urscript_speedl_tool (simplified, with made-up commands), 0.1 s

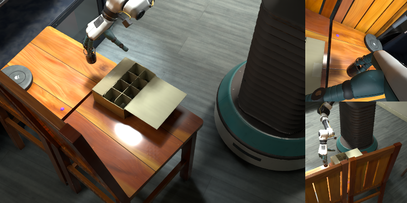R -213 1115 1039, 1 100 0, -91 1 -42, 96, tips 86 -27 90, 20 99 126, 2 81 126, -10 40 67, -21 38 63. Camera 1695, -1 82 58, 100 2 0

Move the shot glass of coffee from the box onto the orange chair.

speedl(in_tool([-0.143, 0.073, 0.092, -0.01, -0.01, 0.10]), a=5)
rq_move(0)
set_thumb([0.000, 0.000, 0.000])
set_index([0.000, 0.000, 0.000])
set_middle([0.000, 0.000, 0.000])
set_ring([0.000, 0.000, 0.000])
set_little([0.000, 0.000, 0.000])
